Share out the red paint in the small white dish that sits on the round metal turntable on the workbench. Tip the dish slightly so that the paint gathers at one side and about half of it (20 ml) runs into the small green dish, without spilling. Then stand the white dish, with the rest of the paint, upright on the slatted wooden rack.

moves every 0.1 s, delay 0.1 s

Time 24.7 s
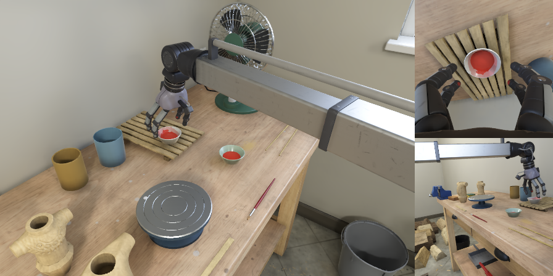C534 R466621451479596518426497432097t519444647i518556647m482556646r482444647e496561422

R500471500e500477499
R500471500e500477499
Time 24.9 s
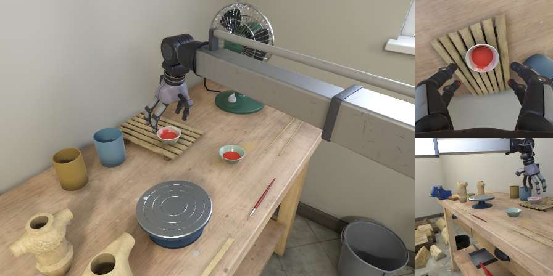C534 R466617451479596518426497432097t519444647i518556647m482556646r482444647e496559422

R500474500e499476501
R500481500e498481502
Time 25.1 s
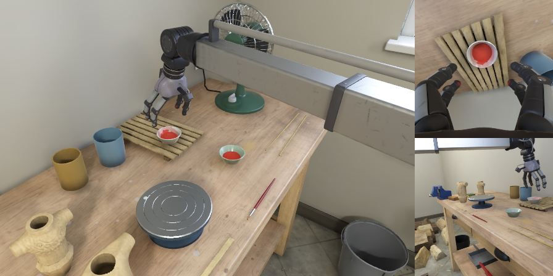C534 R466612451479596518426497432097t519444647i518556647m482556646r482444647e496554422

hold
hold
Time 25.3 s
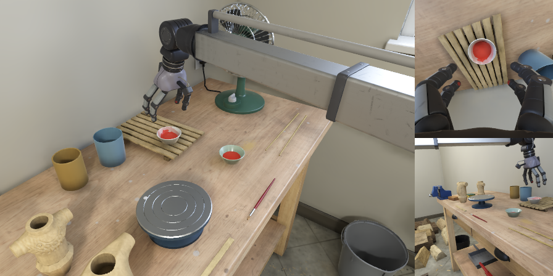C534 R466608451480596517426497432097t519444647i518556647m482556646r482444647e495549422

hold
hold
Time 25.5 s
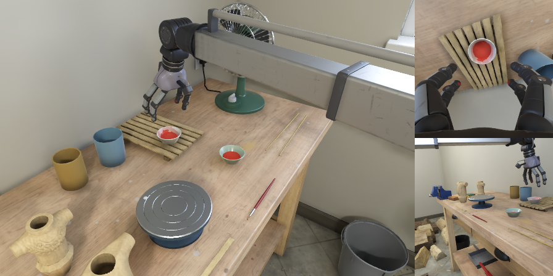C534 R466608451480597517426497432097t519444647i518556647m482556646r482444647e495549422

hold
hold
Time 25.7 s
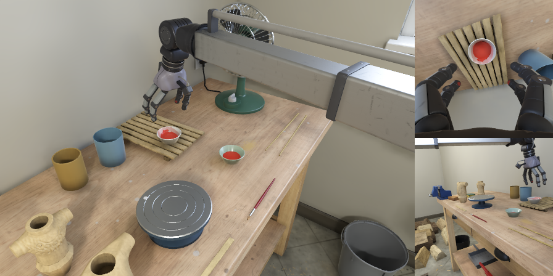C534 R466608451480597517426497432097t519444647i518556647m482556646r482444647e495549422

hold
hold
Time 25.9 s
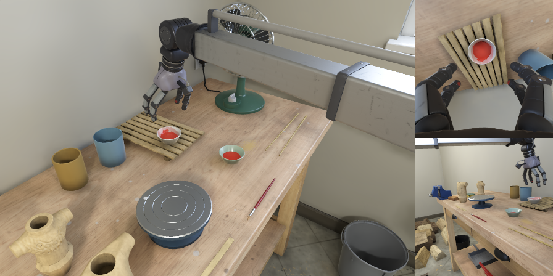C534 R466608451480597517426497432097t519444647i518556647m482556646r482444647e495549422

hold
hold
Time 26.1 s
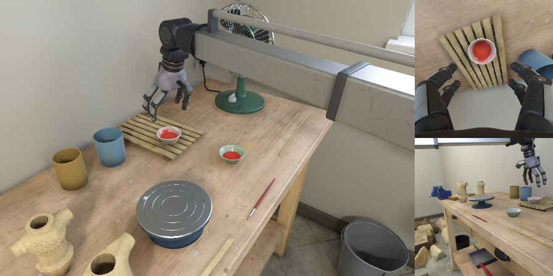C534 R466608451480597517426497432097t519444647i518556647m482556646r482444647e495549422

hold
hold
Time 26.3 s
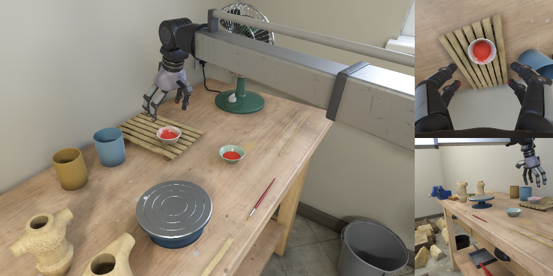C534 R466608451480597517426497432097t519444647i518556647m482556646r482444647e495549422

hold
hold
